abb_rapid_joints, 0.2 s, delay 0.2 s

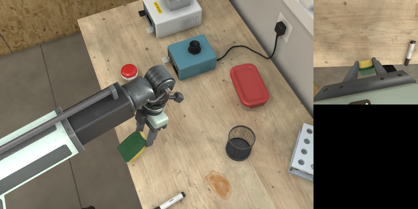R joints 79 138 -1 -108 -2, 162 -569 76, -7 30 -95, -97 -24 0, 47. Torso joints 720. Camera -337 -502 1077, 51 -12 -85, -35 -94 -7
MoveAbsJ [78.6,137.8,-0.7,-107.7,-2.4], vmax, fine, tool0;
g_MoveTo 47.0;
Set_torso [719.9];

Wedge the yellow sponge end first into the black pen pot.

g_MoveTo 46.0;
Set_torso [768.5];
